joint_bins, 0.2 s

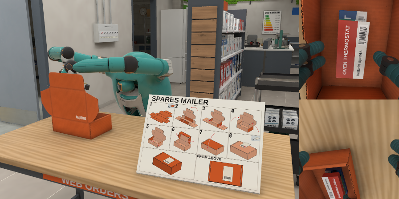R joints 120 77 -74 116 103 -90 -106, 470 -195 161, 10 1 -100, -99 13 -9, 113, tips 0 -66 146, 12 64 147, -12 64 147. L joints 126 25 -84 63 -83 99 64, 561 -12 104, 1 23 -97, 100 0 1, 67, tips 0 43 145, 12 -42 147, -12 -42 147. Torso joints 380. Base. Camera 1609 985 501, -85 -48 -24, -49 87 -1

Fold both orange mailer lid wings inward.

129 121 131 96 126 120 97 198 128 132 128 128 122 128 128 122 128 133 140 132 138 131 133 128 118 128 126 128 128 128 128 128 130 128 128 128 128 128
